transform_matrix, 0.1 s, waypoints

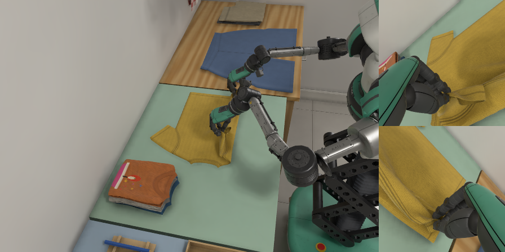R 556 -228 53, 1 0 -100, 98 20 0, 0, tips 14 37 126, 23 52 126, 1 51 126, -13 47 122, -28 48 109. L 574 66 99, 0 0 -100, -100 0 0, 0, tips 13 -40 124, 22 -50 126, 3 -50 125, -12 -47 122, -28 -49 109. Base. Camera 397 1057 1067, 21 -70 -68, -97 -24 -6
right matrix: -0.197 0.980 0.005 0.556 0.980 0.197 -0.005 -0.228 -0.005 0.004 -1.000 0.053; gripper: 0.000; thumb: 0.014 0.037 0.126; index: 0.023 0.052 0.126; middle: 0.001 0.051 0.126; ring: -0.013 0.047 0.122; little: -0.028 0.048 0.109
left matrix: -0.001 -1.000 -0.001 0.574 -1.000 0.001 -0.003 0.066 0.003 0.001 -1.000 0.099; gripper: 0.000; thumb: 0.013 -0.040 0.124; index: 0.022 -0.050 0.126; middle: 0.003 -0.050 0.125; ring: -0.012 -0.047 0.122; little: -0.028 -0.049 0.109
base: 0.000 0.000 0.000

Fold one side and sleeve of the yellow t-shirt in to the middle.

right matrix: -0.052 0.999 0.005 0.564 0.999 0.052 0.003 -0.229 0.003 0.005 -1.000 0.053; thumb: 0.018 0.073 0.109; index: 0.019 0.034 0.118; middle: 0.005 0.040 0.120; ring: -0.012 0.047 0.122
left matrix: 0.000 -1.000 -0.004 0.597 -1.000 0.000 -0.004 0.065 0.004 0.004 -1.000 0.091; thumb: 0.019 -0.070 0.109; index: 0.019 -0.033 0.117; middle: 0.005 -0.043 0.121; ring: -0.012 -0.048 0.122
base: 0.000 0.001 0.000
